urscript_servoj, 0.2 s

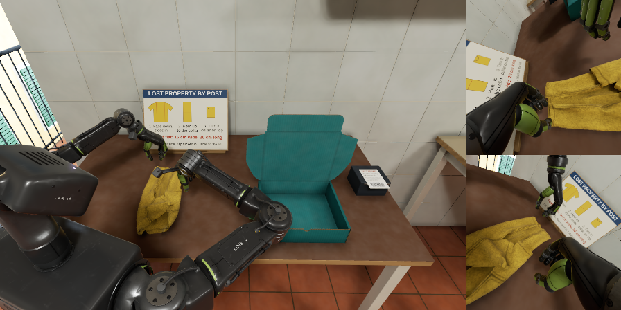R joints 84 30 -75 108 65 -70 38, 481 6 903, 4 4 -100, 74 67 6, 25, tips 15 27 124, 21 67 126, 4 67 126, -13 67 121, -28 69 110. L joints 81 39 -63 72 84 -78 -16, 598 215 896, -8 9 -99, -69 71 12, 25, tips 15 -27 124, 21 -67 125, 4 -67 125, -13 -67 122, -27 -69 110. Torso joints 294. Base. Camera -115 -421 1572, 75 29 -60, 36 -93 -1
servoj([1.4712, 0.5168, -1.3141, 1.8903, 1.1380, -1.2189, 0.6595]) # right
rq_move(189) # right
set_thumb([0.015, 0.027, 0.124]) # right
set_index([0.021, 0.067, 0.126]) # right
set_middle([0.004, 0.067, 0.126]) # right
set_ring([-0.013, 0.067, 0.121]) # right
set_little([-0.028, 0.069, 0.110]) # right
servoj([1.4110, 0.6795, -1.1035, 1.2630, 1.4722, -1.3653, -0.2784]) # left
rq_move(189) # left
set_thumb([0.015, -0.027, 0.124]) # left
set_index([0.021, -0.067, 0.125]) # left
set_middle([0.004, -0.067, 0.125]) # left
set_ring([-0.013, -0.067, 0.122]) # left
set_little([-0.027, -0.069, 0.110]) # left
set_torso([0.294])
set_base([0.000, 0.000, 0.0000])

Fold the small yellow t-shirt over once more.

servoj([1.4887, 0.4338, -1.3388, 1.7194, 1.1974, -1.1470, 0.5144]) # right
rq_move(181) # right
set_thumb([0.015, 0.026, 0.124]) # right
set_index([0.021, 0.068, 0.126]) # right
set_middle([0.004, 0.068, 0.125]) # right
set_ring([-0.013, 0.069, 0.121]) # right
set_little([-0.028, 0.071, 0.110]) # right
servoj([1.4004, 0.7014, -1.1037, 1.2971, 1.4395, -1.3337, -0.1878]) # left
rq_move(181) # left
set_thumb([0.015, -0.025, 0.124]) # left
set_index([0.021, -0.068, 0.125]) # left
set_middle([0.004, -0.068, 0.125]) # left
set_ring([-0.013, -0.069, 0.122]) # left
set_little([-0.027, -0.070, 0.110]) # left
set_torso([0.293])
set_base([0.000, 0.000, -0.0002])
